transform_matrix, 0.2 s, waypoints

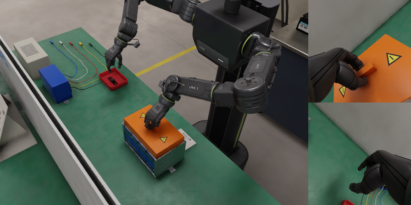R 467 -285 217, 0 0 -100, 100 1 0, 22, tips 12 15 105, 13 63 105, 5 36 62, -8 34 55, -18 33 50. L 511 75 174, 3 -3 -100, -100 -2 -3, 16, tips 12 -23 104, 20 -52 105, 5 -52 105, -9 -36 47, -18 -35 43. Base. Camera 959 684 1055, -42 -57 -71, -80 60 0
right matrix: -0.013 1.000 0.002 0.467 1.000 0.013 0.000 -0.285 0.000 0.002 -1.000 0.217; gripper: 0.022; thumb: 0.012 0.015 0.105; index: 0.013 0.063 0.105; middle: 0.005 0.036 0.062; ring: -0.008 0.034 0.055; little: -0.018 0.033 0.050
left matrix: 0.018 -0.999 0.027 0.511 -0.999 -0.019 -0.027 0.075 0.028 -0.026 -0.999 0.174; gripper: 0.016; thumb: 0.012 -0.023 0.104; index: 0.020 -0.052 0.105; middle: 0.005 -0.052 0.105; ring: -0.009 -0.036 0.047; little: -0.018 -0.035 0.043
base: 0.000 0.000 0.000

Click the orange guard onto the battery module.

right index: 0.012 0.063 0.105; little: -0.017 0.033 0.049
left matrix: 0.019 -1.000 0.009 0.510 -1.000 -0.019 -0.003 0.080 0.003 -0.009 -1.000 0.196; gripper: 0.034; thumb: 0.012 -0.013 0.104; index: 0.020 -0.064 0.105; middle: 0.005 -0.064 0.105; ring: -0.009 -0.035 0.051; little: -0.018 -0.034 0.045
